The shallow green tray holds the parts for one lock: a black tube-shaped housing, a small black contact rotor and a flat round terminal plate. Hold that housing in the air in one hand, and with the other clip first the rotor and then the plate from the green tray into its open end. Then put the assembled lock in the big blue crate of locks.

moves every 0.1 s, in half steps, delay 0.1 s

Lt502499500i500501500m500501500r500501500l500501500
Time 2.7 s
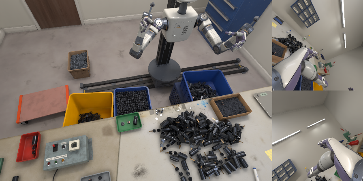C556 R530638469551499414421461453096t515488623i521606624m504606625r487607622l472604602e506730512 L658648454402490482483488598096t515512623i521394624m504394625r487393622l472396602e701725524

Lt500487501m500515501r500510501l500510505
Lt498476502i501515503m500517501r499517503l497515507
Lt498474501i501517503m500517500r497517502l496515506
Lt500480500i500517503m500515500r497517501l497516504
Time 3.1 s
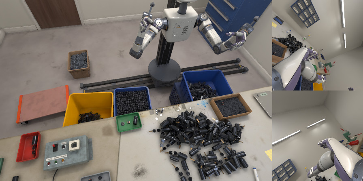C556 R530638469551499414421461453096t515488623i521606624m504606625r487607622l472604602e506730512 L658648454402490482483488598073t514494625i522404626m504409626r487406624l470408608e701725524

Li499513500m500514499r499517499l498516503
Lm500512499r501517498l500515502
Li500506499r502516497l503515500
Li500506499r502516496l505514499
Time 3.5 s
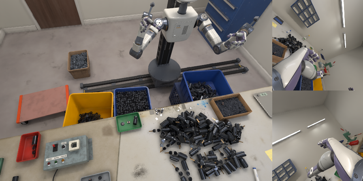C556 R530638469551499414421461453096t515488623i521606624m504606625r487607622l472604602e506730512 L658648454402491482483488598041t515479625i521421627m504426625r485428623l468428612e701725524

Li500506499r502515495l505513498
Lr502515494l505513497
Li500502499r502514493l505513496
Lr502513492l505512495
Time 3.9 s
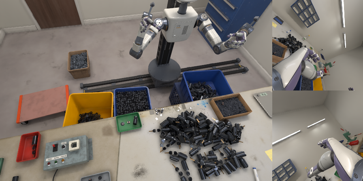C556 R530638469551499414421461453096t515488623i521606624m504606625r487607622l472604602e506730512 L658648454402491482483488598037t515479625i521427626m504427625r488449616l474446609e701725524

Lr502512491l505512494
Lr501508492l505511493
Lr501505494l504511492 B500496499
Lr500502495l504509492 B500490497
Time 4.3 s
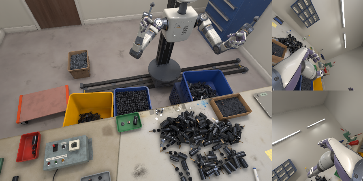C556 R530638469551499414421461453096t515488623i521606624m504606625r487607622l472604602e506730512 L658648454402490482483488598036t515479625i521428625m504427625r490463605l480462601e701725524

Ll504506493 B500483495
Lr500500499l503504494 B500476492
Ll503502495 B500469490
Ll502502495 B501463489
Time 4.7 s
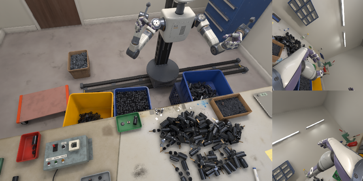C556 R520638469550499413420461454096t515488623i521606624m504606625r487607622l472604602e498730512 L648648452402490484485488598036t515479625i521428625m504427625r490464601l483470592e694725522

Ll501502496 B501456487
Ll500501496 B501451485
Ll500501496 B502446484
Ll500501496 B503441482
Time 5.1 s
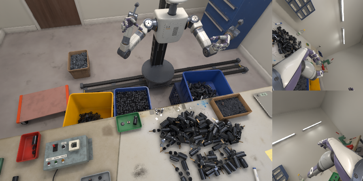C556 R497638468546499411418461458096t515488623i521606624m504606625r487607622l472604602e478730512 L623648446401490488489488599037t515479625i521428625m504427625r490464601l484472586e674725515

Ll501501496 B504437481
Ll500500496 B505433480
Ll500500496 B506430479
Ll500500496 B508428478
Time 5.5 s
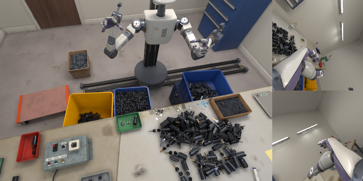C556 R463638467541499409416461462096t515488623i521606624m504606625r487607622l472604602e448730513 L589648438401490493494488599037t515479625i521428625m504427625r490464601l485473581e643725504

Ll500500496 B509426478
Ll500500496 B510425478
Ll500500496 B512425477
Ll500499496 B513426477
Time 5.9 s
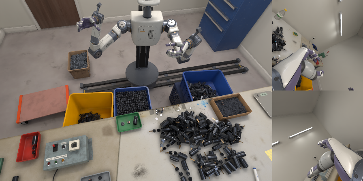C556 R425638467535499406414461468096t515488623i521606624m504606625r487607622l472604602e413730513 L548648429400490500501488599037t515479625i521428625m504427625r490464601l484473576e607725493

Ll500499496 B514427477
Ll499499496 B515428478
Ll499499496 B515430479
Ll499499496 B515435480
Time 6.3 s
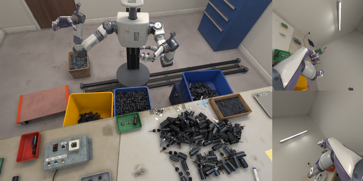C556 R387638466529499404412461473096t515488623i521606624m504606625r487607622l472604602e377730514 L507648421401491506507488599037t515479625i521428625m504427625r490464601l484472570e570725481

Ll500499496 B516439481
Ll499499496 B516442481
Ll499498496 B515446483
Ll499498497 B515451485
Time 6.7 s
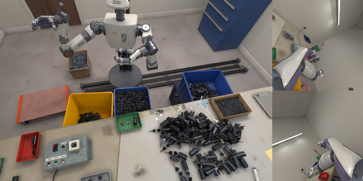C556 R355639467524499403411461478096t515488623i521606624m504606625r487607622l472604602e348730516 L473648415401491512513488598037t515479625i521428625m504427625r490464601l483470564e538725471

Ll499498497 B514457486
Ll499498497 B512463488
Ll499498497 B510469490
Ll499498497 B508476492
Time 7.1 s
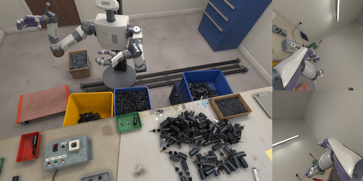C556 R333638468520499402410461482096t515488623i521606624m504606625r487607622l472604602e326730517 L449648411402491515516488598037t515479625i521428625m504427625r490464601l481467560e515725464

Ll499498497 B506483494
Ll499497497 B505488496
hold
Ll499498498
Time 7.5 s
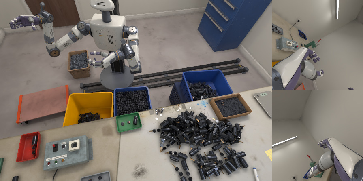C556 R324638468519499402410461483096t515488623i521606624m504606625r487607622l472604602e317730517 L439648410402491517518488598037t515479625i521428625m504427625r490464601l480464556e505725461

hold
Ll500499499
hold
hold
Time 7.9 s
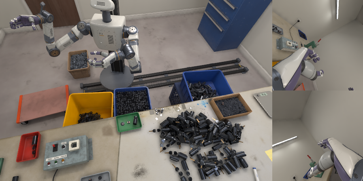C556 R325638468519499402410461483096t515488623i521606624m504606625r487607622l472604602e317730517 L440648410402490517518488598037t515479625i521428625m504427625r490464601l479462554e504725461

hold
hold
hold
hold
L484526490507496486500
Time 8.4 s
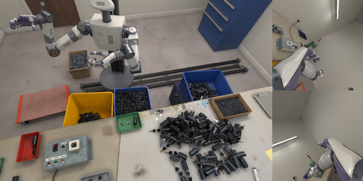C556 R325638468519499402410461483096t515488623i521606624m504606625r487607622l472604602e317730517 L439648410402491517518488598037t515479625i521428625m504427625r490464601l479462554e504725461

L469552480513490472500
L461570471518486466500
L465574469518484466500
L474574470516484467500
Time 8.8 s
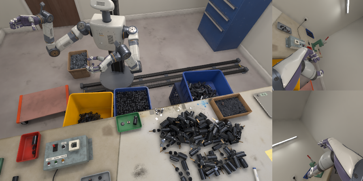C556 R325638468519499402410461483096t515488623i521606624m504606625r487607622l472604602e317730517 L434658406401506510509477597037t515479625i521428625m504427625r490464601l479462554e505723461

L483576469516482467500
L492576467516480467500
L499576466516478467500
L508576466515478468500
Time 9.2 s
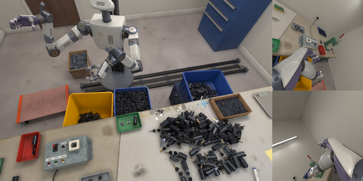C556 R325638468519499402410461483096t515488623i521606624m504606625r487607622l472604602e317730517 L431674399404527500490467594037t515479625i521428625m504427625r490464601l479462554e505721460

L513576467513476467500
L522576467512476468500
L529574466510474469500
L537572467510472469500
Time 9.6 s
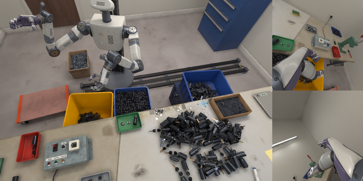C556 R325638468519499402410461483096t515488623i521606624m504606625r487607622l472604602e317730517 L434690392413548489468463587037t515479625i521428625m504427625r490464601l479462554e506720460

L543568467509472471500
L549564468509472471500
L556564469507472472500
L563560471506470473500
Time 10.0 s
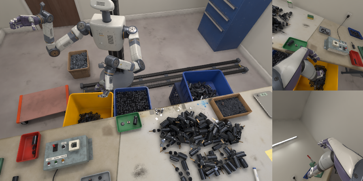C556 R325638468519499402410461483096t515488623i521606624m504606625r487607622l472604602e317730517 L444704385427565477445466577037t515479625i521427625m504427625r490464601l479462554e509720460

L568558472505468472500e521498503
L573550473505468472500e521494503
L578544474502468472500e521494503
L581536477500468473500
